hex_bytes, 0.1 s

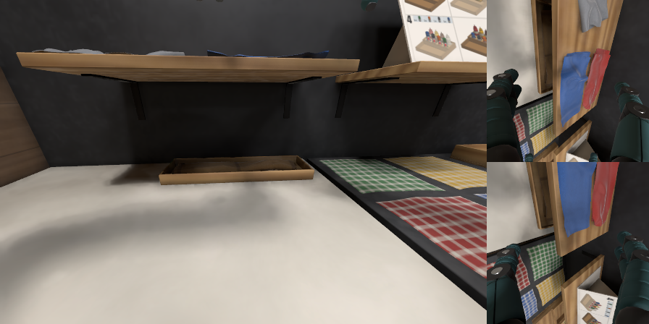R 152 -165 312, -7 73 68, -7 -68 73, 126, tips 0 -75 145, 12 74 146, -12 74 146. L -45 -167 294, -7 73 68, -8 -68 73, 126, tips 0 75 145, 12 -74 147, -12 -74 147. Base. Head -5 22. Camera 251, 0 38 93, 100 0 0

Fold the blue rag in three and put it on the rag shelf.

7F77EA7EC81780080100080080080080080080080080080081B7E87EA818801803000800800800800800800800800800800800800800800
